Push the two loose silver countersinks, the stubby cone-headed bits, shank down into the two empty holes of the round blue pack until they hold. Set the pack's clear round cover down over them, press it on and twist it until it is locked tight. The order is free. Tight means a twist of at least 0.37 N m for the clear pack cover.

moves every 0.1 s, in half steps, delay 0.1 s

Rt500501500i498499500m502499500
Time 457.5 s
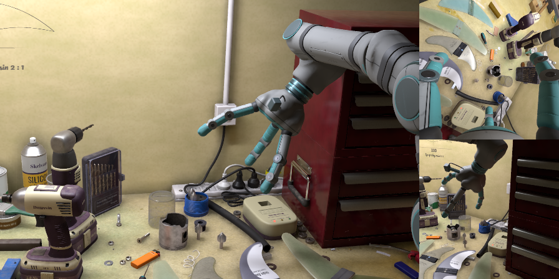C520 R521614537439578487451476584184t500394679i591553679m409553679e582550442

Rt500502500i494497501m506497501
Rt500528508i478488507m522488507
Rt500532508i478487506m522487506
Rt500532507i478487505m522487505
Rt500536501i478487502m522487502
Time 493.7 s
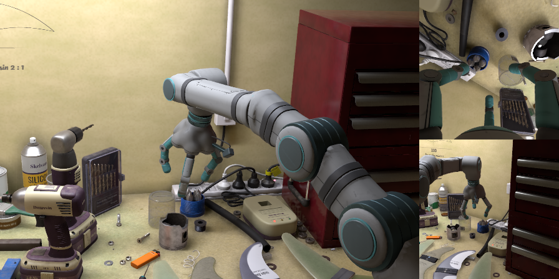C520 R488651589483596521414496449099t500441679i551530679m449530679e547585478

R483498489517440488500
R483498489517440488500
R481498488517440488500
R480500486517442488500
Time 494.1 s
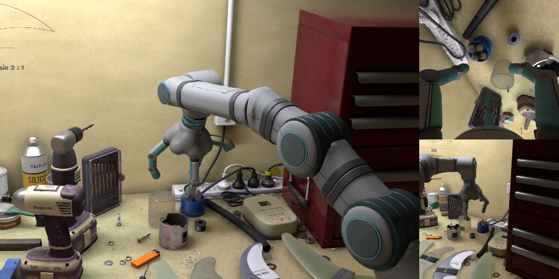C520 R484651586481595525447511416099t500441679i551530679m449530679e547582474

R477500483516444486500
R472500482514450486500
R469506479513458489500
R467510480510468492500
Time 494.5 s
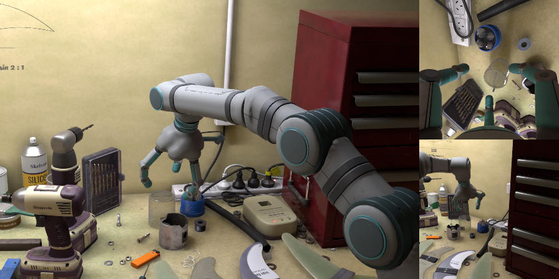C520 R478651583480594528486525404099t500441679i551530679m449530679e546579471

R478518487505482496500
R492522495
R499516498
hold
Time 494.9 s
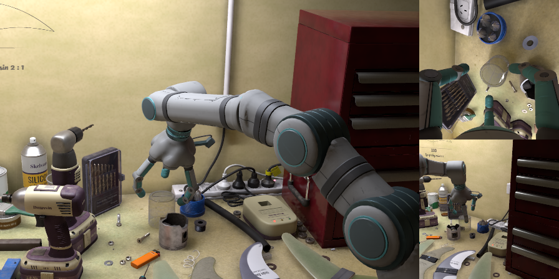C520 R474655580479594529498529404099t500441679i551530679m449530679e545579469

hold
hold
R500510500
R500522500
R500536500
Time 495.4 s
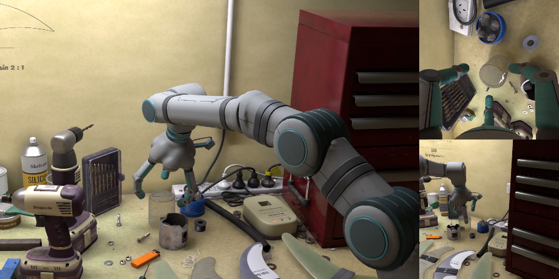C520 R474657580479593529498529404099t500441679i551530679m449530679e545579469

R501540502
R501536502
R500524500
R500512500
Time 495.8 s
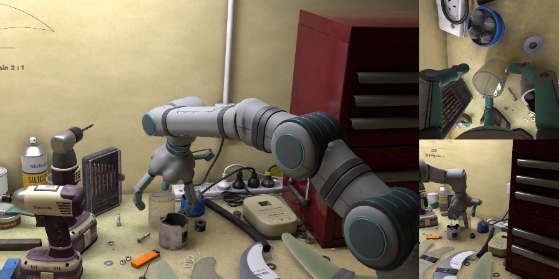C520 R474665581479594529498529404099t500441679i551530679m449530679e544581470

hold
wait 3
Rt500512500i490494500m510494500
Ri489494500
Rt500512500i489494500m511493500
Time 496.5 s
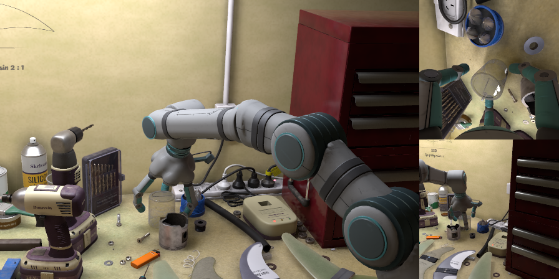C520 R474666581479593529498529404096t500443679i550529679m450529679e544581470

Rt500512500i489493500m511493500
Rt500503500i496498499m504497499
Rt500510497i486492495m513492495
Rt500519492i475485488m525486488
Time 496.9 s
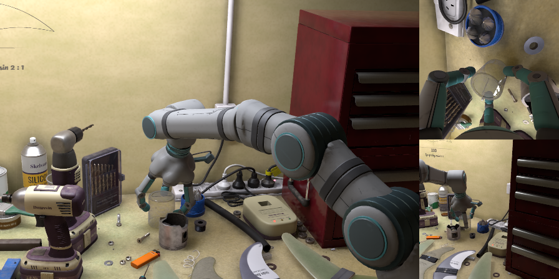C520 R474666581479593529498529404071t500455679i540523680m460523680e544581470

Rt500525490i468482484m532482484
hold
Rm530482485
hold
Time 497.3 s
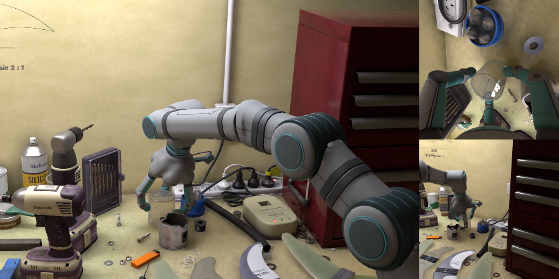C520 R474666581479593529498529404067t500457678i538522678m462522678e544581470

hold
R500486500502500499500
R500470500503502501500
R499444498503504503500
R504426501505506502500
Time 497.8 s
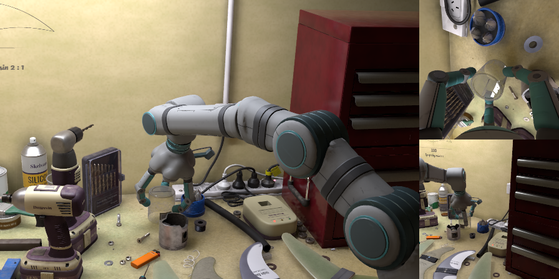C520 R474661581479593530496530405067t500457678i538522678m462522678e544580469

R514412510505508502500
R532416523506508504500
R556442542506508504500
R573474554506508504500
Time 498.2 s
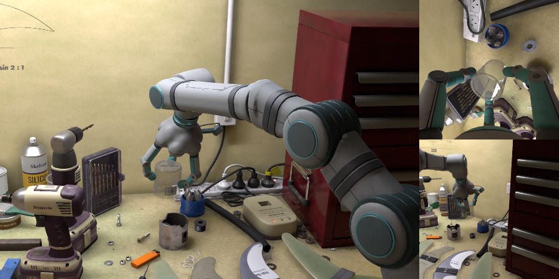C520 R479643584478591536490534407067t500457678i538522678m462522678e548574467

R575502556505508502500
R565508549505506502500
R541518530505504502500
R519522512504504501500
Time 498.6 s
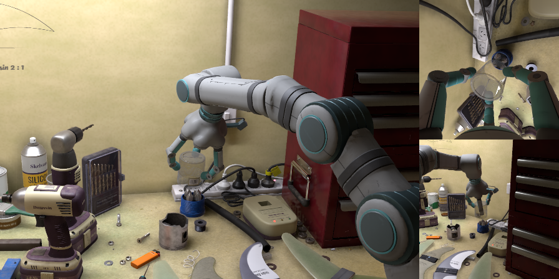C520 R494643596478589540485537408067t500457678i538522678m462522678e554573470

hold
R500506500
hold
hold
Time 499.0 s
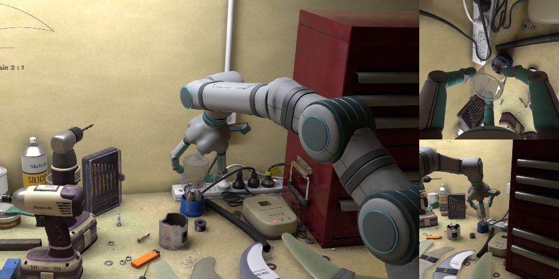C520 R495646597478588542483539409067t500457678i538522678m462522678e555573470

R500510500497500499500
R500520500495500498500
R500530500
R499530498
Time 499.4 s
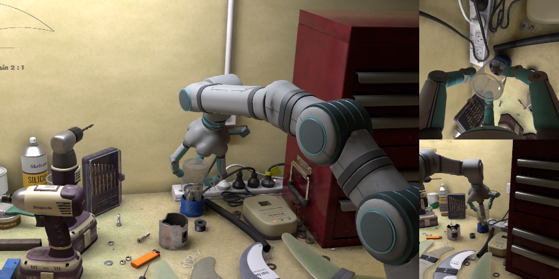C520 R495649597479589540484537408067t500457678i538522678m462522678e554574471

R501532497
R501526497
R501518502
R498510505497500499500
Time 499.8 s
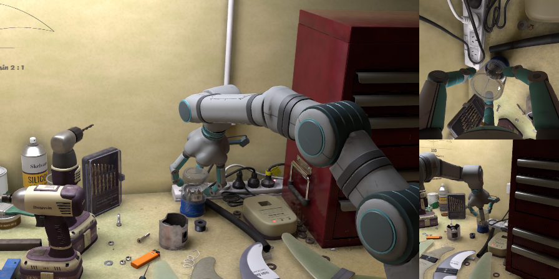C520 R495655596479589540484537408067t500457678i538522678m462522678e554575472

R496504508495500498500
R495502510492500496500
R493504511487500494500
R493510511485500493500m531483486
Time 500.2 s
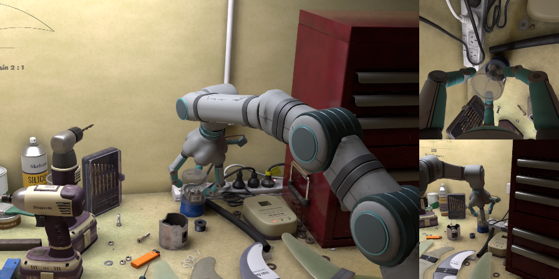C520 R495657598481592535484532407067t500457678i538522678m462522678e552579475

R498514505490500495500
R500518500
R500516500
R500512500
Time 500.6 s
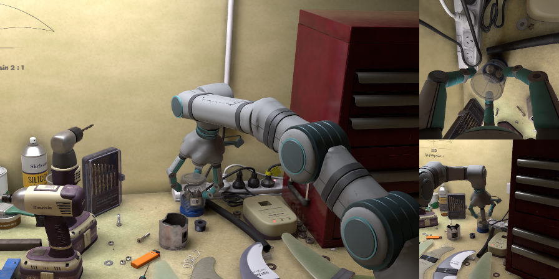C520 R494660599484594529485527405067t500457678i538522678m462522678e549587480

R504504494
R509500488
R517500481
R523500475
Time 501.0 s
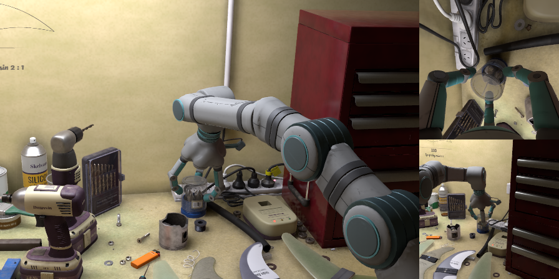C520 R495661597484594529485527405067t500457678i538522678m462522678e549585479

R527502469
R528500466
R529500468
R526500471
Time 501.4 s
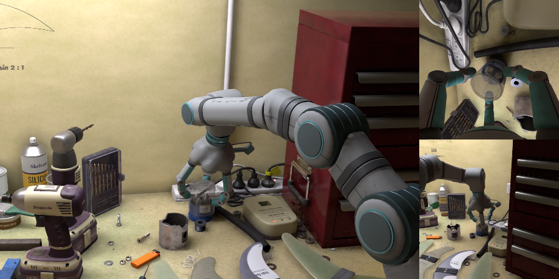C520 R501661590484594530485527405067t500457678i538522678m462522678e554577473

R518500481
R512500487
hold
hold
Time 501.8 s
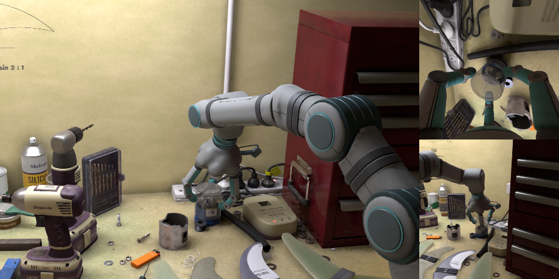C520 R505661586484594529485527405067t500457678i538522678m462522678e557572469

hold
Rt500512496i484491494m516491494
Rt500499500i499500500m501500500
Rt500498500i502501500m498501500
Rt500496500i503502500m497502500
Rt500492500i507504500m493504500
Rt500491500i508504500m493504500
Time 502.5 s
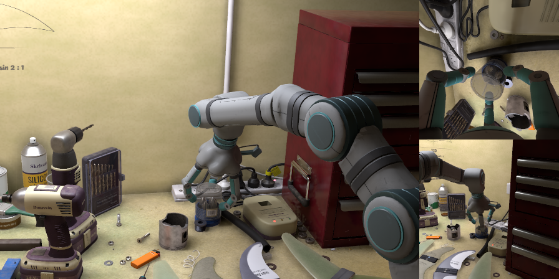C520 R505661586484594529485527405073t500455678i540524679m460524678e557572469

R500500500t500494500i505503500m495503500
Ri502501500m498501500
Rt500500501
hold
R500498500497500497500
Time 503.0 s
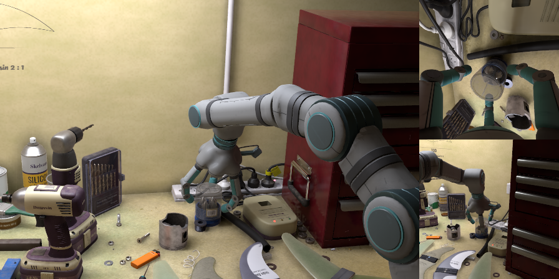C520 R505662586484594529485527405088t500446678i547527679m453527679e557572469

R498494501489500493500
R497490503482500492500
R498490505479500489500
R498492505479500489500
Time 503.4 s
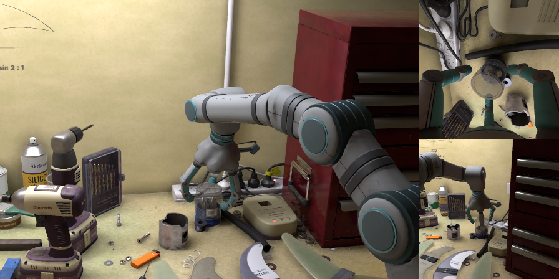C520 R505660586488597522486521403088t500447679i547527679m453527679e555576473

R495492504479500489500
R497492503481500490500
R499496503485500493500
R499494503487500494500
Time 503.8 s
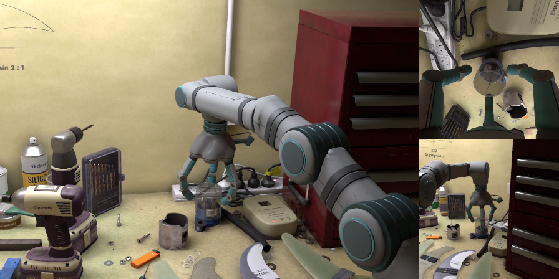C520 R504659587497600507487507401088t500447679i547527679m453527679e549590483

R498498501490500495500
R499500498
hold
hold
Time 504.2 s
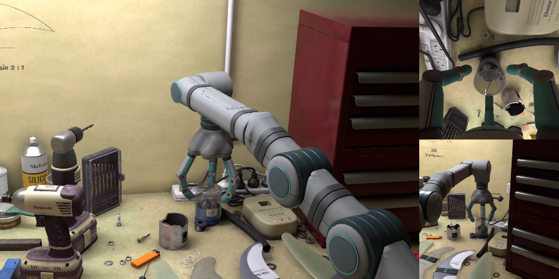C520 R504658587500600500487500401088t500447679i547527679m453527679e545603489

hold
Rt500509500i493496500m507496500
Rt500512500i490494500m510494500
Rt500513500i490494500m510494500
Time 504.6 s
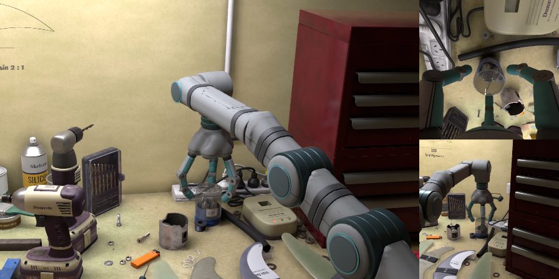C520 R504658586500600500487500401085t500448679i546527679m454527679e545603489

Rt500506500i491495500m509495500
Rt500503499i498499499m502499499
Rt500516494i482489493m518489493
Rt500528488i468481483m532481483
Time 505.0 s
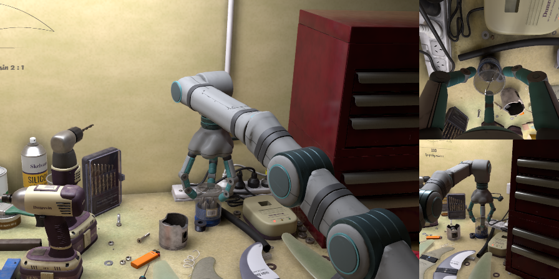C520 R504658586500600500487500401068t500457679i538522679m462522679e545603489

Rt500534484i460476476m540476476
Rt500534484i460476476
Rm540477476
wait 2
R500502500
R502516499497500499500
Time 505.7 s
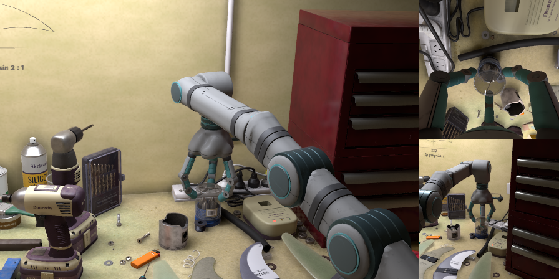C520 R504658586500600500487500401064t500459678i537522678m463522678e545603489

R501530497
R502544495497500497500
R502554495495506498500
R502554495495524498500
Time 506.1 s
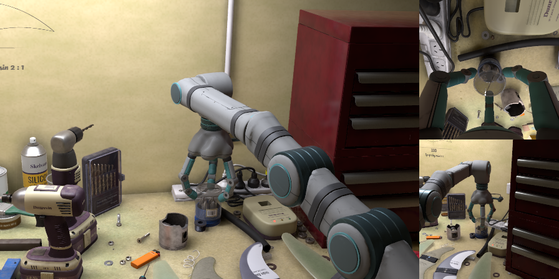C520 R504659586500600500487500401064t500460678i537522678m464522677e545603488

R502554495494546496500
R502554495494572496500
R502554495495592498500
R502554495495598498500
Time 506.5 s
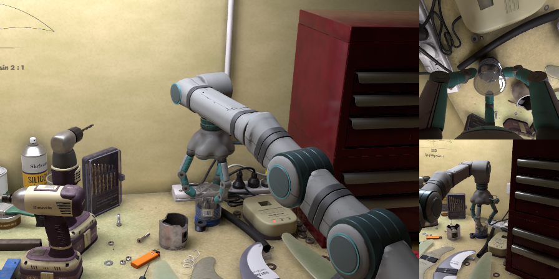C520 R505659587500600500447500415064t500460678i537522677m464522677e545603489

R502554495494598496500
R501554496494598496500
R501554496495600498500
R501554496495600498500
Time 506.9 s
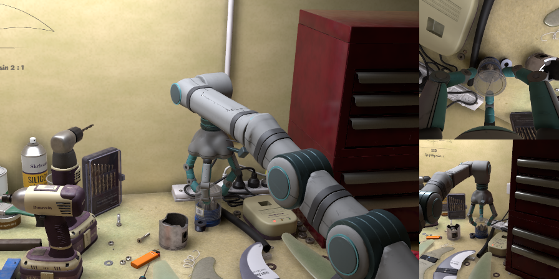C520 R505659586501600500404501473064t500460678i538521677m465522677e545604489

R501554496497598497500
R501554496497598497500
R501554496495598498500
R499554498495598498500
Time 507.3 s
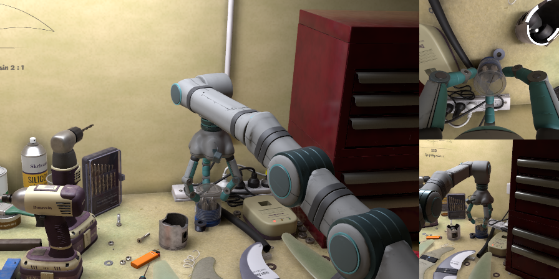C520 R505659586500600500411501546064t500460678i538521677m465522677e545603488

R499554498497598497500
R501554497497598497500
R501554497497600497500
R501554497497600497500
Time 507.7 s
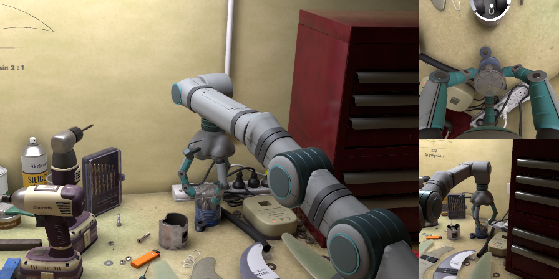C520 R505659586500600499465501594064t500459678i538521677m465522677e545603489

R501554497496598495500
R502554499496598495500
R502554499498598494500
R502554499498598494500
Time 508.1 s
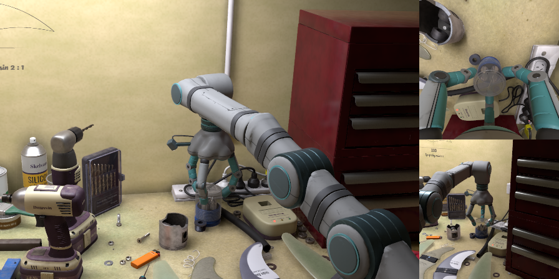C520 R505659586500600499538501592064t500459678i538520677m464522677e545604489

R504554499496600495500
R504554499496600495500
R504554499496598495500
R504554499498598494500
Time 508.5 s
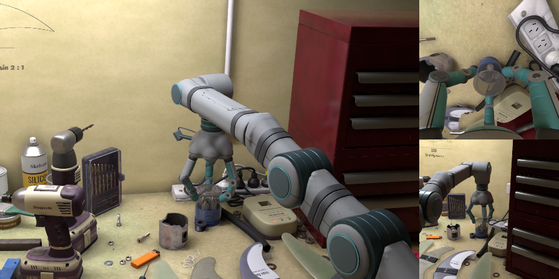C520 R504660586499600499591501542064t500459678i537521677m464522677e545604489

R504554499496600495500
R505554496496600495500
R505554496495598493500
R505554496495582493500
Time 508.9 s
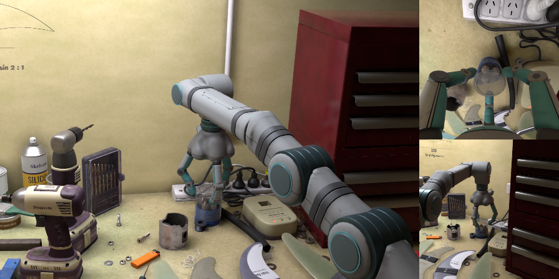C520 R504660586499600500595501469064t500459678i537521677m464522677e546602488

R505554496494560496500
R505554496494534496500
hold
R504552494494504496500
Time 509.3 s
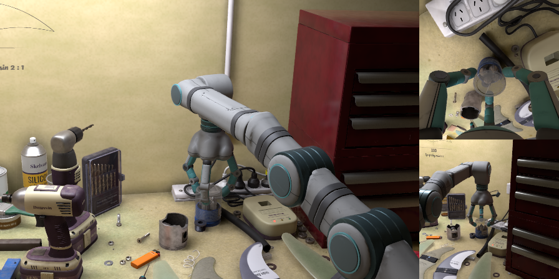C520 R504660586500600500577500436064t500460678i537521677m464522677e545603488

hold
hold
R503538497495500498500t500529487i465480482m534480482
R504524499497500497500t500512496i484491495m515491495
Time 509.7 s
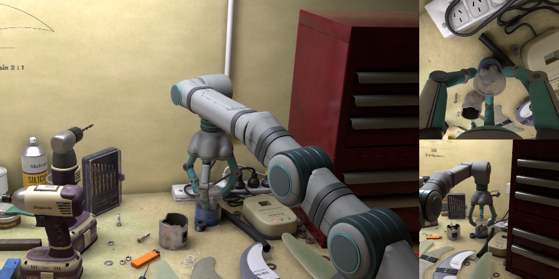C520 R504660586500600500577500436064t500459678i537521677m464522677e545603488

R502510499499500498500t500499500i500500501m500500501
R501498502t500497500i502501500m499501500
R501496502t500496500i504502500m497502500
R500498500500496500500t500492500i506503500m494503500
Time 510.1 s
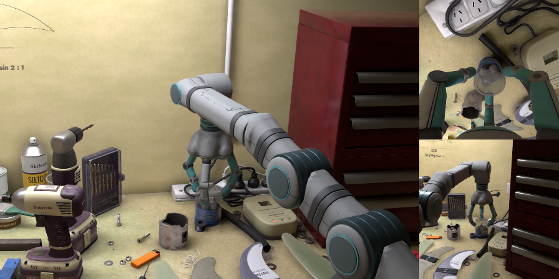C520 R504659587500600500577500436069t500456678i539523678m461523678e545604489

R500498500500480500500t500492501i507504501m493504501
R500498500500462500500i504502501m496502501
R502500499500436500500t500498501
R500498500500416500500
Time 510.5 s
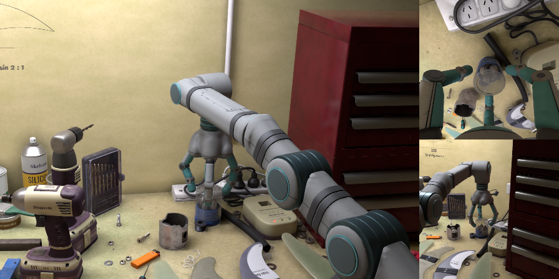C520 R504659587500600500589500454084t500448679i545526679m455526679e545605489

R500500500500408500500
R500500500500406500500
R500498500500406500500
R500502500500406500500
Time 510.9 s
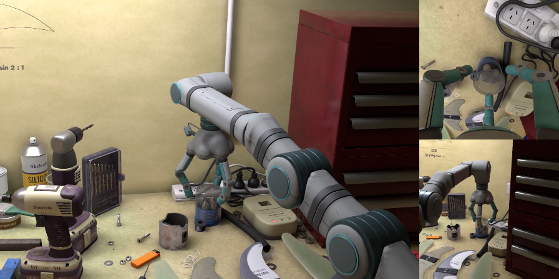C520 R504659587500600500597500522084t500448679i545526679m456526679e545604489

R500500500500406500500
R502498499500406500500
R500500500498406501500
R500500500498406501500
